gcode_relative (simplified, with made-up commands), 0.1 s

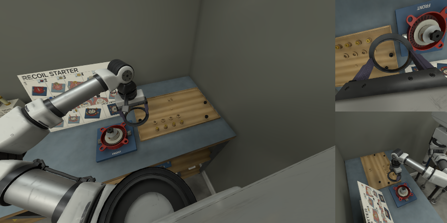R 627 5 134, 0 -1 -100, -3 100 -1, 98. Base. Camera 243 -25 570, 61 -21 -76, -32 -95 0

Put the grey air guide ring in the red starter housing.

G91 G1 X-4.3 Y22.4 Z3.9 A0.0 B0.2 C1.3 S86.9
